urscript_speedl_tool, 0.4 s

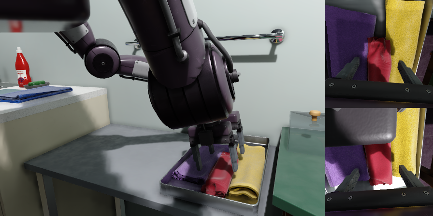R 137 328 612, 17 98 -9, 86 -19 -47, 91. L 193 330 720, 18 98 -7, 85 -19 -49, 88. Base. Camera 1104, -1 25 97, 100 4 0

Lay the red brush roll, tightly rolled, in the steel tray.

speedl(in_tool([0.002, 0.014, 0.003, 0.28, -0.02, 0.00]), a=5) # right
rq_move(43) # right
speedl(in_tool([0.000, 0.013, 0.005, 0.27, -0.01, 0.01]), a=5) # left
rq_move(50) # left
set_base([0.000, 0.000, 0.000])
